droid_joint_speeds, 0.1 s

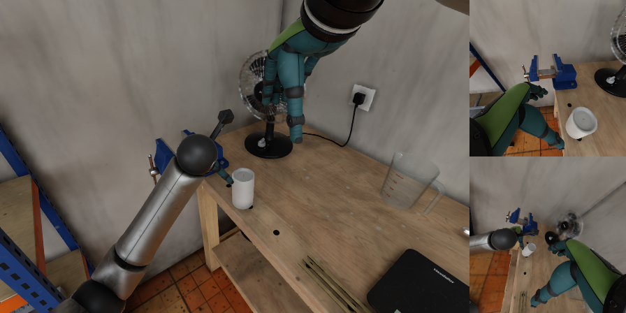R joints 116 25 -74 104 88 -92 62, 462 -1 1309, 0 0 -100, 94 33 0, 96, tips 15 -12 123, 21 106 124, 4 106 125, -13 107 122, -28 104 102. L joints 40 13 -26 108 -1 -107 91, 617 151 1047, 41 -35 -84, -53 -84 9, 96, tips 15 11 123, 21 -104 125, 4 -104 125, -12 -105 122, -28 -103 103. Camera 136 14 1467, 79 13 -59, 16 -99 0

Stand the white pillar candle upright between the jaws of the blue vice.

[0.00, -0.01, 0.00, 0.00, 0.00, 0.00, 0.00, 0.00, 0.000, 0.000, 0.000, 0.000, 0.000, 0.000, 0.000, 0.000, 0.000, 0.000, 0.000, 0.000, 0.000, 0.000, 0.000, 0.41, 0.02, -0.50, -0.39, 0.18, 0.18, 0.04, 0.00, 0.000, 0.000, 0.000, 0.000, 0.000, 0.000, 0.000, 0.000, 0.000, 0.000, 0.000, 0.000, 0.000, 0.000, 0.000]
